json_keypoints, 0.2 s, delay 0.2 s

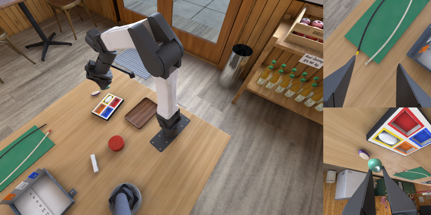R 411 -231 78, 29 53 -80, -90 44 -3, 19. L 332 356 125, 46 -39 -79, -80 -57 -18, 75. Camera -112 -52 633, 37 -41 -83, -74 -67 0
{"right": {"points": [376.8, -294.7, 173.9, 428.7, -240.0, 78.6, 393.7, -222.6, 77.5]}, "left": {"points": [276.4, 403.3, 220.4, 293.9, 328.7, 116.5, 369.9, 383.2, 133.6]}}

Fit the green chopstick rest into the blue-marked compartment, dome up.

{"right": {"points": [357.4, -259.6, 164.9, 373.9, -186.9, 69.3, 339.6, -188.5, 68.3]}, "left": {"points": [276.4, 403.4, 220.4, 294.0, 328.8, 116.6, 369.9, 383.3, 133.7]}}
